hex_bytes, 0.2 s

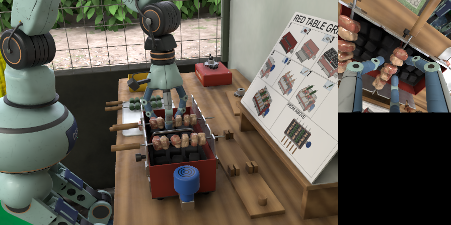R -24 366 751, 1 100 -4, -13 4 99, 54, tips 0 -35 147, 30 18 147, -30 18 147. Base. Camera 507, -2 42 91, 100 5 0

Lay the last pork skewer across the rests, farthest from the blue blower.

80D8176F2800800800B348008427F17B77CB7E684E7C77E4800800800
